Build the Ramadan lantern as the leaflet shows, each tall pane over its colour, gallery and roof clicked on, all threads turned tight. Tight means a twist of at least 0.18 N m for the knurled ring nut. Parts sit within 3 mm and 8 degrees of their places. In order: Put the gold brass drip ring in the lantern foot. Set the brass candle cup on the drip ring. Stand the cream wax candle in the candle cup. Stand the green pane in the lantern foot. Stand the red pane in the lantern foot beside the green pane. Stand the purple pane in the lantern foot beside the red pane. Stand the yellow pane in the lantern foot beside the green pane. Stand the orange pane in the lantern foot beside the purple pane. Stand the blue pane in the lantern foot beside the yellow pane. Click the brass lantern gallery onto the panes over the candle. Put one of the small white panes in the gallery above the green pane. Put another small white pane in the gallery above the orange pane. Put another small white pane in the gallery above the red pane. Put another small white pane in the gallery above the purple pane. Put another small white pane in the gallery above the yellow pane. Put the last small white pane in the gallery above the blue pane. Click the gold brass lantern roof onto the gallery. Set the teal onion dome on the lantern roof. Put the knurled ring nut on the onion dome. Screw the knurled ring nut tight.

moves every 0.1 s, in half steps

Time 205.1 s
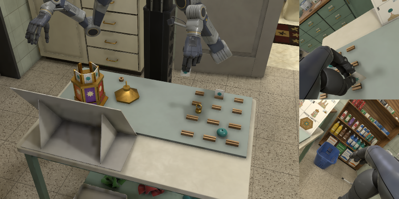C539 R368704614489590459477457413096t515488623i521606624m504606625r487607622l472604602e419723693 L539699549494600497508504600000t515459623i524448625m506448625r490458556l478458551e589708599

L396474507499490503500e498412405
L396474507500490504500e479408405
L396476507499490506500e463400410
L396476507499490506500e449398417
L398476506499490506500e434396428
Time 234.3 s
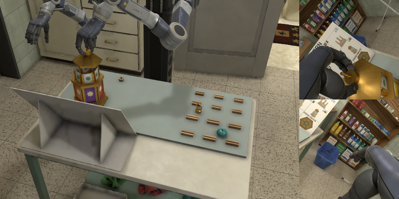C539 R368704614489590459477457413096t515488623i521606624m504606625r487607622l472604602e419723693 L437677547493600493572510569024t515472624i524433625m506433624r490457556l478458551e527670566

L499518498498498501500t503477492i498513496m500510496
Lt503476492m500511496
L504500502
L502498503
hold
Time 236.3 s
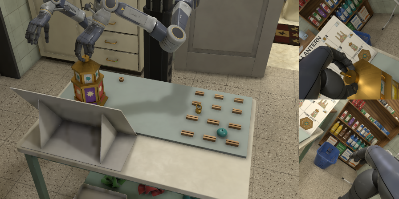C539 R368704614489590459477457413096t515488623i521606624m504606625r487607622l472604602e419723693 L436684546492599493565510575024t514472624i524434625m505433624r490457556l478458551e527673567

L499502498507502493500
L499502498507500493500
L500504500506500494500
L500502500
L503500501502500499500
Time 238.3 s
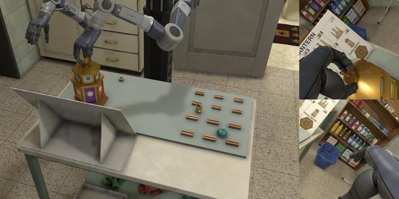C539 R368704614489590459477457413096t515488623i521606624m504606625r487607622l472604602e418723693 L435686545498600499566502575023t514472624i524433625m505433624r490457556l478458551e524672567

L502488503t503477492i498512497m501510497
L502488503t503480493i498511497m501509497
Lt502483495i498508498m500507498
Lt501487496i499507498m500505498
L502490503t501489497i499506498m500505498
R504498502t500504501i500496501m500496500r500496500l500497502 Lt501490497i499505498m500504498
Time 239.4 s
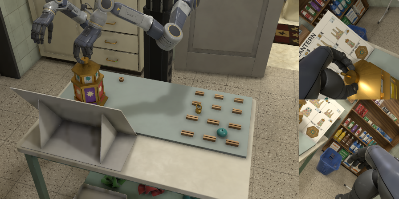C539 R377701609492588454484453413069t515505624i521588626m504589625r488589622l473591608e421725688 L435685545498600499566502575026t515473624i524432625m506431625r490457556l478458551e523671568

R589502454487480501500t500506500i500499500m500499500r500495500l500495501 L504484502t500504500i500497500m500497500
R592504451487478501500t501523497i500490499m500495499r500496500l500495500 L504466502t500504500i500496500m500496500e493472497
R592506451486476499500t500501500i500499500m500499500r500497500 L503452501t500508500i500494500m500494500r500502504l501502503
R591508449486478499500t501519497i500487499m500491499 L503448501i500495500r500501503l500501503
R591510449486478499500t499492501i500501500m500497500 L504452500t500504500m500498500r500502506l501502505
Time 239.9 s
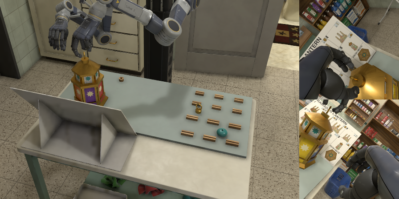C539 R401702594502582443502443418043t515521624i521578625m504581625r488580622l473582609e436731681 L435675545498600499566502575041t514481624i524425625m506424625r490458559l478459553e521665567

R590512447486478499500 L517466497500494500500t501508500i500493500m500493500l500501503
R588514448486480499500 L532484492500488500500r500500504
R583514449487480498500 L557502482500480500500r500500502l500500502
R577514450489482497500 L578516473500474500500t500502500r500500502
R563514454491486496500 L592524469500468500500r500500502e564526486
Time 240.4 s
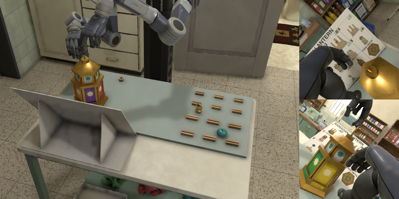C539 R424706579514574435516433427049t514515624i521579625m504579625r488580622l473582609e448732678 L446673541498600499555502584055t515489624i524419625m506417625r490459564l478460557e527665565

R547514462492490498500 L598528468502466499500r500500502l501500502e568524489
R526512474 L599530467502466499500e564526493
R511508484 L597532466500464500500r500501501e560530498
R505504492 L595532467500464500500e558530502
L596532469501466497500e560530505
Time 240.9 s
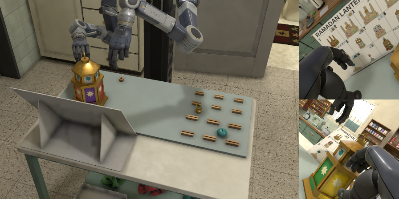C539 R431709572518572433519431430049t514515624i521579625m504579625r488580622l473582609e448732678 L470680532498600498527502596056t515489624i524418625m506417625r490460566l479460559e546673564

L598534468501466497500e559528508
L597536466502466499500e557528512
L595536467500466500500e553528514
L595534467500464500500e550526516
L595536467500464500500e549526519
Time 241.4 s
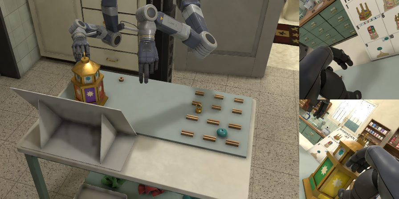C539 R431709571518572433518431430049t514515624i521579625m504579625r488580622l473582609e448732678 L499691521499600499491501600056t515489624i524418625m506417625r490460566l479460559e561681567

R501498502500498500500 L595536467501466497500e546524521
L595536467501466497500e541524521
L593536468500466500500e539520521
L593538468500466500500e537520522
L595538467500466500500e531518521
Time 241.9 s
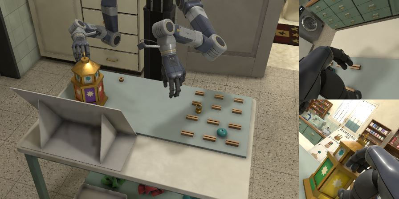C539 R431709571518572433519431431049t514515624i521579625m504579625r488580622l473582609e447732678 L522701512499600499463500593056t515489624i524418625m506417625r490460566l479460559e573687573

L593538468500466500500e529516520
L594538470499466498500e523512519
L593540468499466498500e519510516
L592542469500466500500e515508512
L592540469500466500500e510506508
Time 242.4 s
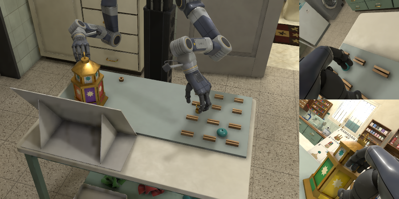C539 R431709571518572433519431431049t514515624i521579625m504579625r488580622l473582609e447732678 L550713502499600500433500574056t515489624i524418625m506417625r490460566l479460559e580691578

L592540469499466498500e508502505
L585542471500468500500e504500502
L580540474500470500500e499498498
L565536479499476498500e496496498
L547530485499484498500
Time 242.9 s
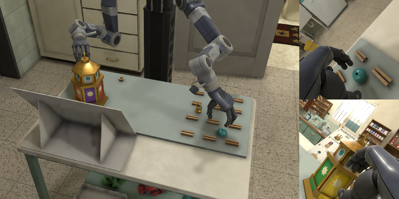C539 R431709571518572433519431431049t514515624i521579625m504579625r488580622l473582609e447732678 L573725493500600500414499552056t515489624i524418625m506417625r490460566l479460559e581691578

L525522491497490499500
L508516498
L499508503
L498502504
hold
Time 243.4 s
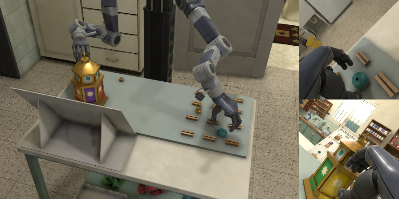C539 R431709571518572433519431431049t514515624i521579625m504579625r488580622l473582609e447732678 L576729492500600499412500548056t515489624i524418625m506417625r490460566l479460559e580691578

hold
hold
hold
R496500505 L498498504
hold
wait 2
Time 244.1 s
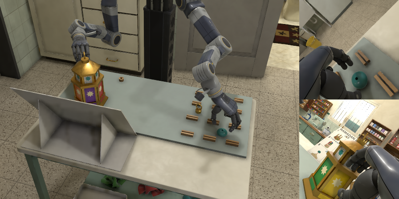C539 R431709572518572433519431431049t514515624i521579625m504579625r488580622l473582609e447732678 L576729492500600499412500548056t515489624i524418625m506417625r490460566l479460559e580692578

L498510501502500499500
L499524498
L499532498
L499534503t500495500i499504500m500504500
L500526504t500488500i499512500m500512500
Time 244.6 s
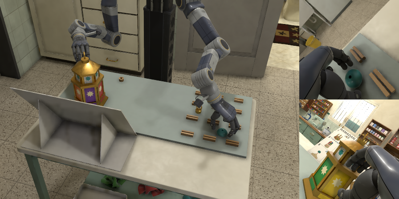C539 R431709572518572433519431431049t514515624i521579625m504579625r488580622l473582609e447732678 L576737492500600500412500548051t515486624i524421625m506420625r490460566l479460559e579694579

L499516503t500488500i500511500m500512500
L499506503t500496500i500502500m500502500r500500499
L499502503t500493499i500502499m500501499r500500497l500500498
Lt501490498i499504499m500502498
Lt501491498r500500497l501500497
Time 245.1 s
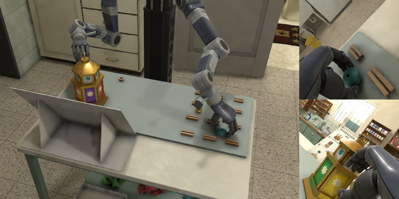C539 R431709572518572433519431431049t514515624i521579625m504579625r488580622l473582609e447732678 L576738492500600500412500548035t515478624i524427625m506427624r490460563l479460557e578695579

Lt501490498i499506499m500505499r500500497
Ll501499498
Li500506499r500500497l500500498
L501494502t501490498l500500498
L499486503r500499497l500500498
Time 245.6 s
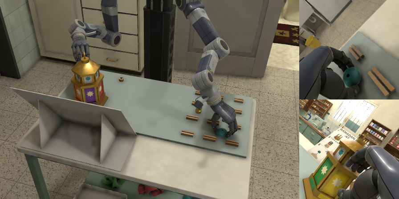C539 R431709572518572433519431431049t514515624i521579625m504579625r488580622l473582609e447732678 L576738492500600500412500548034t515478624i524428625m506428625r490460560l479460554e578695579

L493478504500502500500
L485472507500506500500i499507499r500499498l500499498
L466462514500514500500
L445454522500522500500e511496503
L426450529500530500500r500499499l500499499
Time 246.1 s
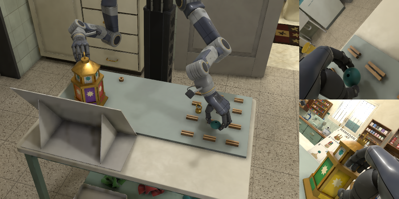C539 R431709572518572433519431431049t514515624i521579625m504579625r488580622l473582609e447732678 L567728495500600500419500559034t515478624i524428625m506428625r490459557l478459552e580694580

L417446533500534500500
L411448534502534499500
L411448534502536499500r500499499e494490490
L411448534501536502500e493486488
L411450534501536502500e486486485
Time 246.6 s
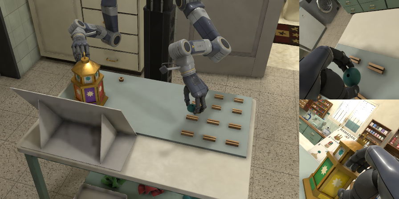C539 R431709572518572433519431431049t514515624i521579625m504579625r488580622l473582609e447732678 L543714504500600500443500582034t515478624i524428625m506428625r490458556l478458551e579693579

L409450535500536500500e481484481
L409450535500536500500e477482479
L409452535501538502500e474480476
L411452534501538502500e471478476
L411452534500536500500e465476474
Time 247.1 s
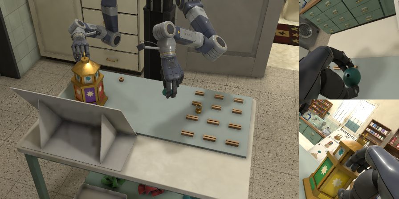C539 R431709572518572433519431431049t514515624i521579625m504579625r488580622l473582609e447732678 L518701513501600500475500597034t515478624i524428625m506428625r490458556l478458551e573688573

L409452535500536500500e461474475
L409454535501536502500e456472475
L411454534501536502500e455470476
L411456534500538500500e451472478
L409456535500538500500e448472480
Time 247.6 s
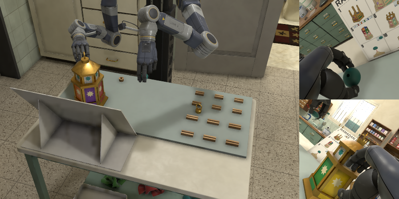C539 R431709572518572433519431431049t514515624i521579625m504579625r488580622l473582609e447732678 L493689523501600500510500599034t515478624i524428625m506428625r490458556l478458551e561680567

L409458535500536500500e449466482
L411458534501536502500
L411458534501536502500
L411458534498536501500
L411460534498536501500
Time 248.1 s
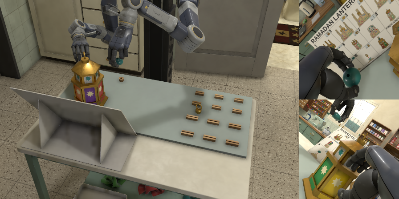C539 R431709572518572433519431431049t514515624i521579625m504579625r488580622l473582609e447732678 L468678532501600500543500590034t515478624i524428625m506428625r490458556l478458551e546671563

L410464537501538502500e442464498
L412466536501538502500
L412466533498536501500
L415470534498534501500
L423478531501532502500
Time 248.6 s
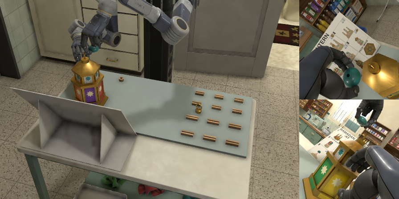C539 R431709572518572433519431431049t514515624i521579625m504579625r488580622l473582609e447732678 L444670541501600500571499570034t515478624i524428625m506428625r490458556l478458551e529662565

L438490524501526502500
L453498519498520501500
L473506514498512501500
L491512505
L501510502
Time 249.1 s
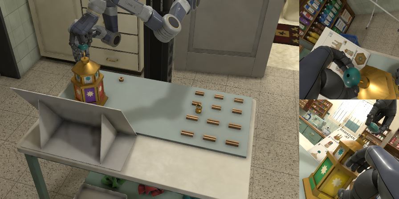C539 R430709572518572433519431431049t514515624i521579625m504579625r488580622l473582609e447732678 L435671545501600500580499561034t515478624i524428625m506428625r490458556l478458551e521661567

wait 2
L501498502
hold
L504502502501502502500
L506506501502502503500
L507508500503500505500
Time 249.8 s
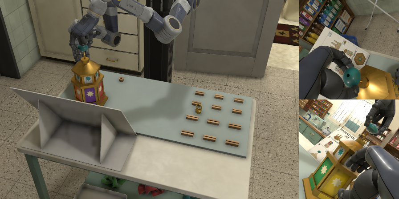C539 R430709572518572433519431431049t514515624i521579625m504579625r488580622l473582609e447732678 L435672545500600501580500560034t515478624i524428625m506428625r490458556l478458551e522663567

L506506501502500503500
L503504501501508502500
L501504502500516500500
L503504501500526500500e508502498
L503502501500532500500
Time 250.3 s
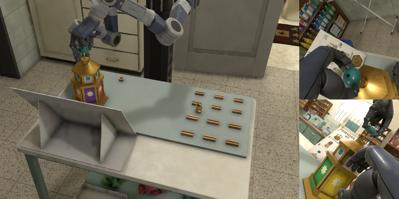C539 R430709572518572433519431431049t514515624i521579625m504579625r488580622l473582609e447732678 L435674545499600502586500550034t515478624i524428625m506428625r490458556l478458551e524665566

L503502501498536501500
L501502502498536501500
L501502502500534500500
L502500503500532500500
L502500503500520500500
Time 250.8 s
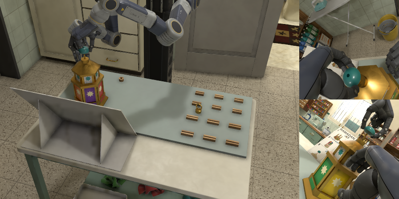C539 R430709572518572433519431431049t514515624i521579625m504579625r488580622l473582609e447732678 L435675545499600502598500520034t515478624i524428625m506428625r490458556l478458551e523665567

L501498502
hold
hold
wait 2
L504500502
L506500501
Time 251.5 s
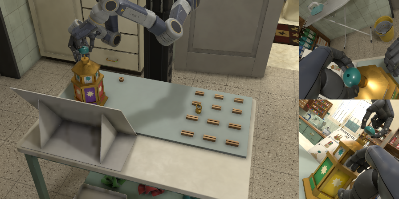C539 R430709572518572433519431431049t514515624i521579625m504579625r488580622l473582609e447732678 L435675545499600502599500517034t515478624i524428625m506428625r490458556l478458551e523665567

L506500501
hold
hold
L503500501500508500500t502490499i498507499m501503500
L503500501498516501500
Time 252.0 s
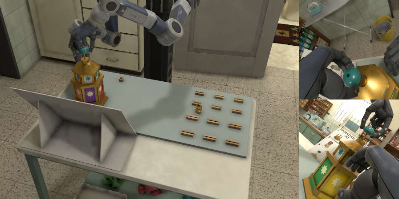C539 R430709572518572433519431431049t514515624i521579625m504579625r488580622l473582609e447732678 L436675544499600502599500517034t515478624i524428625m506428625r490458556l478458551e523665567

L501502502498522501500
L501506502500524500500
L502510503500524500500
L502514503500524500500
L503518501500518500500
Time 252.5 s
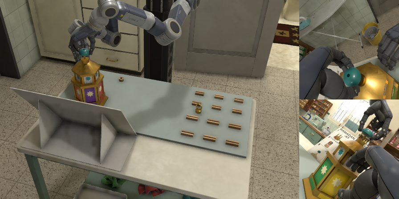C539 R430709572518572433519431431049t514515624i521579625m504579625r488580622l473582609e447732678 L436677544500600502600501493034t516478624i523428625m506428625r490458556l478458551e521665567

L503518501500512500500
L503516501
L504514502
L504510502
L503506501t500493499i499506499m500503499
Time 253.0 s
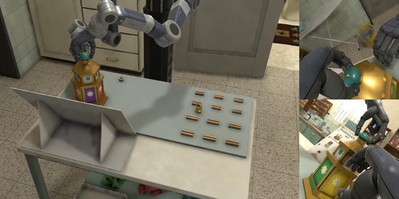C539 R430709572518572433519431431049t514515624i521579625m504579625r488580622l473582609e447732678 L436682544500600502599501488034t516477624i523428626m506428625r490458556l478458551e521668568

L501504502t500498500i500502500m500501500
Lt500501500i500499500m500499500
L504502502t500502500i500498500m500497500
Lt500503500i500496500m500496500
Lt500504500i500496500m500495500
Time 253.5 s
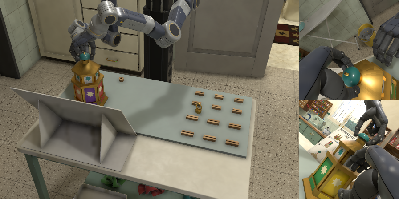C539 R430709572518572433519431431049t514515624i521579625m504579625r488580622l473582609e447732678 L436683544500600502599500488039t516480625i523425626m506425625r490458556l478458551e521668568

Lt500508500i500494500m500494500r500500503l501502502
Lr500501504l500501503
Lt499504500r500502507l501502506
L501498502r500500504
L501494502r500500504l500500502
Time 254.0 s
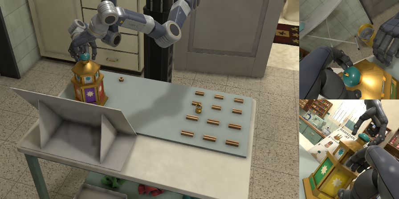C539 R431709572518572433519431431049t514515624i521579625m504579625r488580622l473582609e447732678 L436683544500600502599500488052t515487625i523419626m507419625r490459562l479461557e521668568

L501486502l500500502e501484497
L502472503
L504458502t500498500i500502500m500502500r500501502l501501502
L508448502t500495500i500505500m500505500
L518448498m500505500l500500501
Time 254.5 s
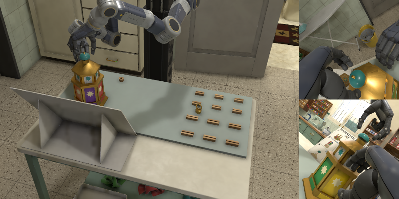C539 R430709572518572433519431431049t514515624i521579625m504579625r488580622l473582609e447732678 L436674544500600502599501488049t515485625i523421626m506422625r490460565l479461559e520662567

L545464496498498501500t500495500i500504500m500504500
L573482493498496501500t500496499m500502499
L594500489500494500500t500500499m500501500
L603512488502494499500t499500500e579536487
L605522487500494500500t500500501e582540492
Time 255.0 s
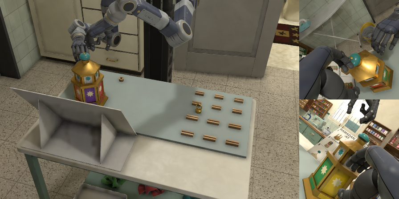C539 R431709572518572433519431431049t514515624i521579625m504579625r488580622l473582609e447732678 L456671541499600501600501492041t515481624i523425626m506425625r490460566l479461560e535667564

L603528488500494500500t500499500e580546500
L601530489502494499500e574544506
L601534489501494497500e573542511
L600536488499496498500
L599536489500496500500
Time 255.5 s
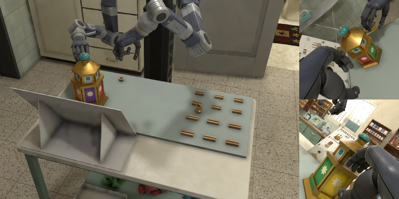C539 R431709572518572433519431431049t514515624i521579625m504579625r488580622l473582609e447732678 L483680537499600500600501497040t515480624i523425626m506426625r490460566l479461560e556679566

L599538489502494499500
L599540489501494497500
L597542490499494498500e565530533
L595544491500494500500e575520538
L595546491500496500500e566520539
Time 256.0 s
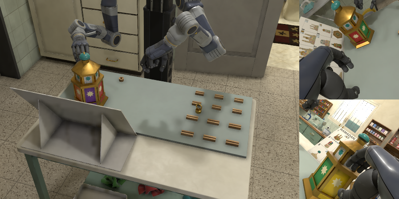C539 R431709572518572433519431431049t514515624i521579625m504579625r488580622l473582609e447732678 L510691533499600501600501503040t515480624i523425626m506426625r490460566l479461560e575689574

L594546489500496500500e550526540
L592546490500494500500
L592548490499494498500
L592552490499496498500
L590554489499496498500
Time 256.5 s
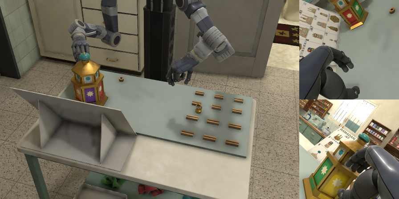C539 R431709572518572433519431431049t514515624i521579625m504579625r488580622l473582609e447732678 L536705529499600500600501508040t515480624i523425626m506426625r490460566l479461560e586697586

L585554490500494500500
L579554491501494497500e523510530
L564552493501496497500
L547546497
L526538500
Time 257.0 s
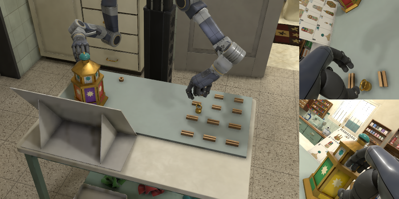C539 R431709572518572433519431431049t514515624i521579625m504579625r488580622l473582609e447732678 L555720526499600501599500512040t515480624i523425626m506426625r490460566l479461560e591701593

L510526501
L501512502
hold
L497498502498498501500
hold
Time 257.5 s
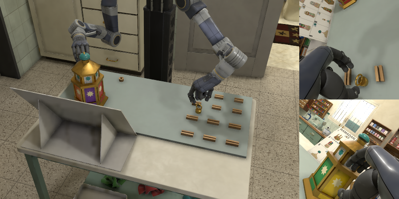C539 R431709572518572433519431431049t514515624i521579625m504579625r488580622l473582609e447732678 L557723526499600500599501512040t515480624i523425626m506426625r490460566l479461560e591702595

L499498503500500500500
L499502503500498500500
L497508502500494500500
L497514502499492498500
L497520502499492498500
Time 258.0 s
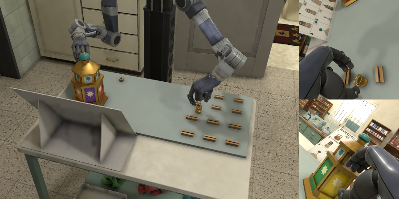C539 R431709572518572433519431431049t514515624i521579625m504579625r488580622l473582609e447732678 L556725526500600500599500516040t515480624i523425626m506426625r490460566l479461560e590704596

L497532502500494500500
L498542501
L499542503
L499534503t500499501i500503500m500502500
L499524503t500491501i500511500m500510500
